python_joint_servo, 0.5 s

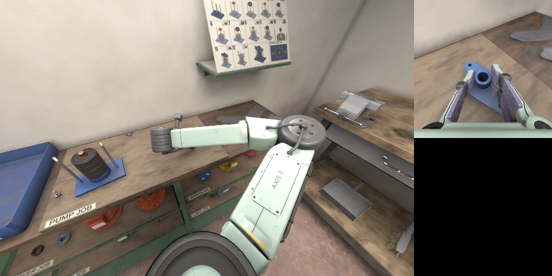R joints 51 103 -89 134 -133 91 101, 746 44 61, 78 -22 -58, -26 -96 0, 33. Torso joints 570. Base. Camera 239 -7 486, 74 -7 -67, -9 -100 0
arm.servo_j([0.898, 1.800, -1.551, 2.347, -2.327, 1.594, 1.765])
arm.gripper.move(0.033)
torso.move(0.570)
base.move(0.000, 0.000, 0.000)

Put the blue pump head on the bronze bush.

arm.servo_j([0.994, 1.831, -1.391, 2.360, -2.211, 1.487, 1.589])
arm.gripper.move(0.023)
